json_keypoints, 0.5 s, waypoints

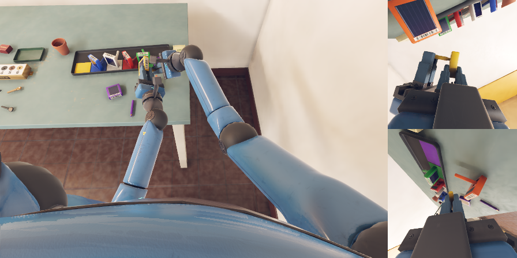R 656 244 103, 29 69 -67, -72 -30 -62, 9. L 605 269 146, 91 40 -2, -33 77 54, 17. Camera 93 9 733, 45 7 -89, 15 -99 0
{"right": {"points": [621.2, 161.8, 183.1, 666.4, 248.5, 112.0, 645.7, 240.0, 94.2]}, "left": {"points": [495.4, 220.9, 147.9, 599.0, 283.7, 155.9, 611.3, 255.1, 135.9]}}

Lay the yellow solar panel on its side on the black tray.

{"right": {"points": [618.6, 164.7, 184.9, 660.0, 250.8, 111.6, 645.6, 244.8, 99.1]}, "left": {"points": [498.2, 219.0, 144.6, 604.0, 277.2, 150.4, 613.2, 255.0, 134.8]}}
